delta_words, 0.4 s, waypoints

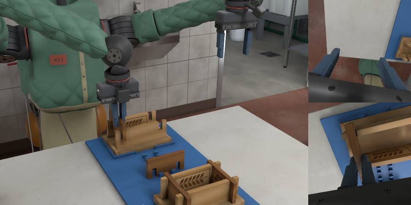R -101 498 987, 0 100 0, 90 0 44, 9. L 234 329 1109, 0 100 0, -94 0 -34, 76. Camera 597, 0 41 91, 100 0 0

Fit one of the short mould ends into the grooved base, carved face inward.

R down 20 close 9 L right 0
